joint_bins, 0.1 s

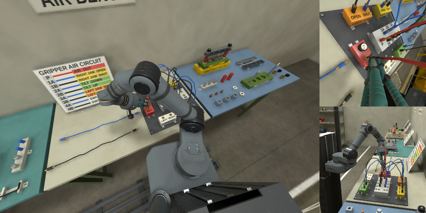R joints 18 -84 37 96 -58 91 27, 457 146 118, 30 -57 -76, 37 -67 65, 11. Torso joints 743. Base. Head -13 55. Camera 10 153 716, 56 -13 -82, -22 -98 0

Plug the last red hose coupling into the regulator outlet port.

131 128 126 129 133 124 125 0 128 128 128 128 128 128
